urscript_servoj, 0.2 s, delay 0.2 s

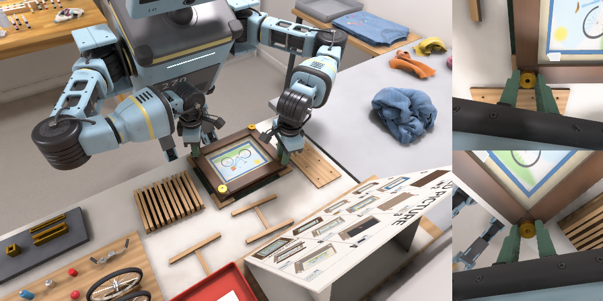R joints 123 33 -92 131 90 -88 39, 358 -99 59, 0 1 -100, 86 -51 0, 24. L joints 123 29 -93 96 91 -88 -37, 529 120 59, 0 1 -100, -97 24 0, 24. Torso joints 343. Base. Camera 904 -303 706, -57 33 -75, 52 86 -1
servoj([2.1466, 0.5756, -1.6139, 2.2829, 1.5673, -1.5298, 0.6738]) # right
rq_move(199) # right
servoj([2.1500, 0.5086, -1.6265, 1.6694, 1.5939, -1.5344, -0.6507]) # left
rq_move(199) # left
set_torso([0.343])
set_base([0.000, 0.000, 0.0000])

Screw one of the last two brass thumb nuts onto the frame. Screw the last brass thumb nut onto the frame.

servoj([2.1521, 0.5775, -1.6183, 2.2845, 1.5686, -1.5285, 1.5801]) # right
rq_move(212) # right
servoj([2.1575, 0.5095, -1.6252, 1.6691, 1.6010, -1.5415, -1.5456]) # left
rq_move(213) # left
set_torso([0.341])
set_base([0.000, 0.000, -0.0001])
